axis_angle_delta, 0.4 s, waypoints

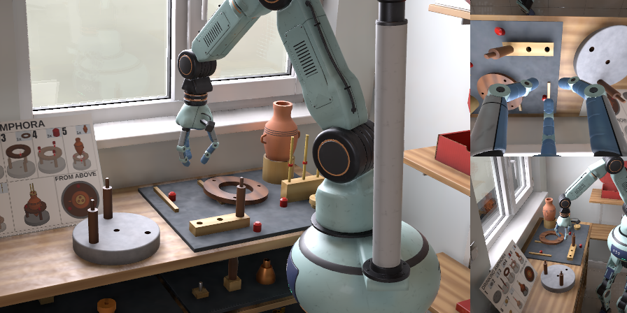R 348 -277 207, 2 0 -100, 100 2 2, 38, tips 0 -27 146, 23 14 147, -23 14 146. Base. Camera 166 1370 830, 4 -94 -35, -100 -6 4

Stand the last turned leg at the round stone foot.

position: -11.3 -2.2 -0.4; rotation: 0.23 0.88 -0.42 1.1; gripper: 3.8; thumb: 0.0 0.0 0.0; index: 0.0 0.0 0.0; middle: 0.0 0.0 0.0
base: 0.0 0.0 0.0
